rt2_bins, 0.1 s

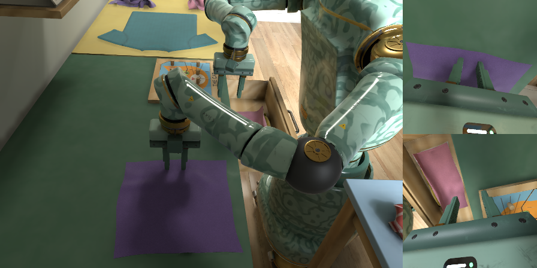R 411 -7 814, 1 0 -100, 100 -5 1, 48. L 576 248 773, 1 1 -100, -100 3 -1, 28. Base. Camera 577 760 1307, -9 -76 -65, -100 7 5

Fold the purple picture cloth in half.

0 128 128 128 128 128 128 145 128 122 128 128 128 128 189 128 128 128
